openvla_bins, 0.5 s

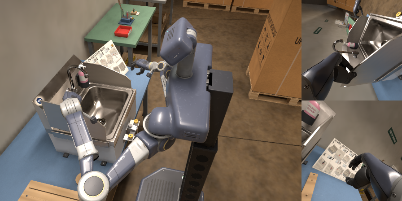R -107 -203 1554, -49 37 79, -68 -73 -8, 30, tips 15 24 124, 24 69 125, 7 69 125, -10 40 66, -21 39 59. L -379 38 1043, -60 41 68, -21 75 -63, 0, tips 17 -38 124, 17 -49 125, 7 -45 63, -10 -43 56, -22 -42 51. Base. Camera 1927, 2 -72 -69

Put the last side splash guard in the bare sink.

128 128 128 128 128 128 81 128 128 128 128 128 128 128 128 128 128 128 128 128 128 128 129 135 136 128 128 128 0 128 128 128 128 128 128 128 128 128 128 128 128 128 128 128 128 128 128
